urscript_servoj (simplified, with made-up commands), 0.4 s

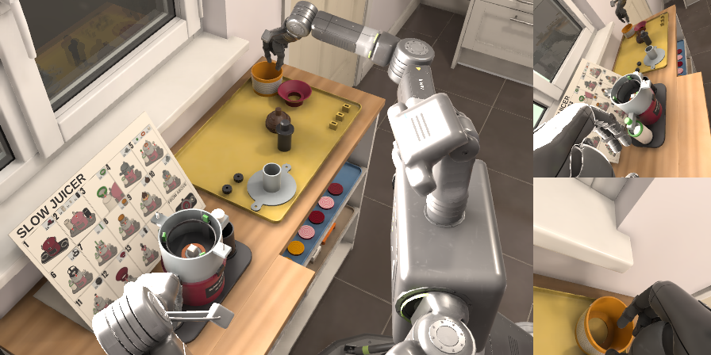R joints 128 92 -114 76 67 -66 35, 418 -723 934, 0 0 -100, 67 -75 0, 16, tips 15 25 125, 15 68 126, 7 43 74, -10 40 66, -22 39 60. L joints 102 49 -48 81 114 -107 -32, 460 259 1154, 0 0 -100, -20 98 0, 32, tips 15 -23 124, 24 -70 125, 6 -70 125, -10 -40 66, -22 -39 59. Torso joints 221. Base. Camera 261 667 1957, 8 -67 -74, -99 -13 0
right: servoj([2.2282, 1.6028, -1.9815, 1.3185, 1.1676, -1.1495, 0.6149])
right: rq_move(213)
right: set_thumb([0.015, 0.025, 0.125])
right: set_index([0.015, 0.068, 0.126])
right: set_middle([0.007, 0.043, 0.074])
right: set_ring([-0.010, 0.040, 0.066])
right: set_little([-0.022, 0.039, 0.060])
left: servoj([1.7798, 0.8583, -0.8378, 1.4201, 1.9850, -1.8625, -0.5516])
left: rq_move(171)
left: set_thumb([0.015, -0.023, 0.124])
left: set_index([0.024, -0.070, 0.125])
left: set_middle([0.006, -0.070, 0.125])
left: set_ring([-0.010, -0.040, 0.066])
left: set_little([-0.022, -0.039, 0.059])
set_torso([0.221])
set_base([0.000, 0.000, 0.0000])

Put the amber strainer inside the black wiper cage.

right: servoj([2.0918, 1.4483, -2.0457, 1.0372, 1.2892, -0.9771, 0.6162])
right: rq_move(214)
right: set_little([-0.021, 0.039, 0.060])
left: servoj([1.7797, 0.8592, -0.8373, 1.4200, 1.9857, -1.8631, -0.5522])
left: rq_move(170)
left: set_little([-0.021, -0.039, 0.059])
set_base([0.000, 0.000, 0.0003])
